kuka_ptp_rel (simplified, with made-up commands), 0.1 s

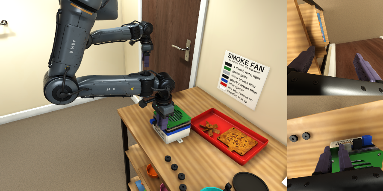R joints -30 8 -15 115 10 -84 -13, 246 -194 908, 1 0 -100, -34 94 0, 21. L joints -31 -8 14 129 5 -97 -21, 240 314 991, 0 0 -100, 0 100 0, 94. Torso joints 727. Base. Camera 89 -836 1482, 10 84 -54, 99 -12 0

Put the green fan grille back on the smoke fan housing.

R: PTP_REL {A1 0.04, A2 -0.18, A3 0.15, A4 -0.57, A5 -0.10, A6 0.49, A7 -0.11}
R: GRIP(0.0)
